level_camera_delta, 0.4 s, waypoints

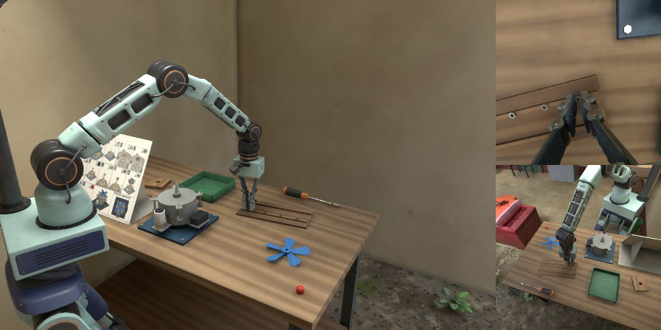R 3 705 1292, 1 100 0, -93 0 37, 9. Base. Camera 742, 0 39 92, 100 0 0

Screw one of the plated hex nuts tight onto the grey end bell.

R443427484500453501497
